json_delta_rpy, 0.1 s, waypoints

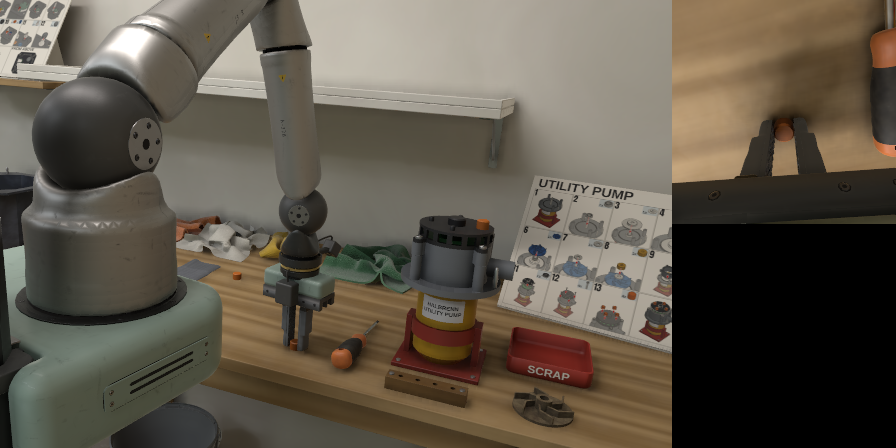R 408 1 15, 0 0 -100, 1 -100 0, 18. Base. Camera -325 -480 448, 84 48 -25, 51 -86 7

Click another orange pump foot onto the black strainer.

{"arm": {"position": {"x": 0.0, "y": 0.0, "z": 10.0}, "grip": 0.00}, "base": {"forward": 0.0, "left": -0.2, "turn_left": 0.0}}
